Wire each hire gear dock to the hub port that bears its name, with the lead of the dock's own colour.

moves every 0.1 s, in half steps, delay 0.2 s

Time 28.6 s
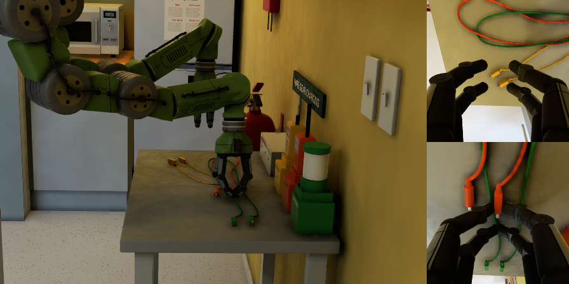C515 R518630634503598482598501518003t518491646i518510646m482504647r482496647e456563596 L498603709499600501505501400028t518522646i518478646m482478646r482521646e435568674

R499466502502492501500 L538494531542560513500
R501462504501488503500 L547494536554576515500e522514476
R502464507501482503500 L549492538562582515500e503524470
R501468511503476505500 L547494538565584514500
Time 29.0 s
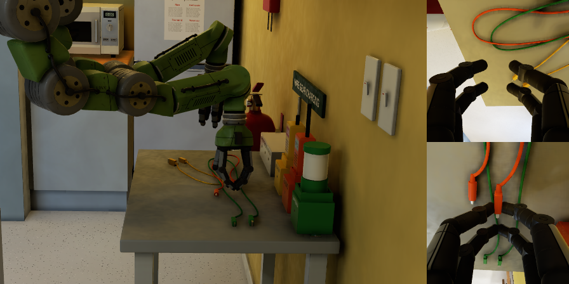C515 R518624635503599483597501523003t518491646i518510646m482504647r482496647e456560596 L505602716496596529465526410028t518522646i518478646m482478646r482521646e440569671

R502474513503472505500 L542492534567584513500
R503476516503470505500 L537492530567580513500
R503482516503468505500 L530494526568576511500
R503482516503468505500 L525496520568572509500
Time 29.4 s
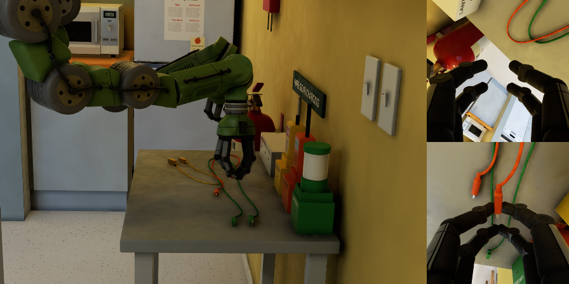C515 R519618638502599485591504541003t518491646i518510646m482504647r482496647e458557598 L515600725515574566422550462028t518522646i518478646m482478646r482522646e434578665

R503482516503468505500e510472509 L520496515568568509500
R503482516505468504500 L515494511568562509500
R504482514505468504500 L512496508569556507500
R504486514503468505500 L506498500569552507500
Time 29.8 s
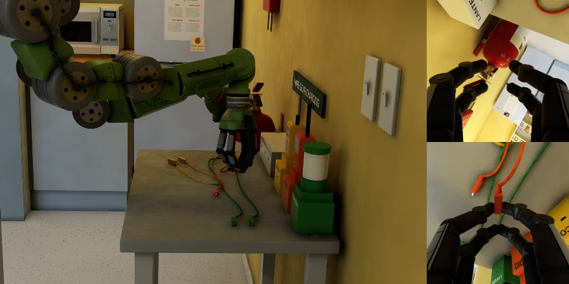C515 R520615642502599488579506561003t518491646i518510646m482504647r482496647e460552599 L521598729546541579415545526028t518522646i518478646m482478646r482522646e419587661

R503486516503468505500e512494510 L504498495569550507500e457518491
R503486516503468503500 L499498489568548509500
R504486514503468503500 L495502482564546510500
R503490511503474503500 L490502478552536508500
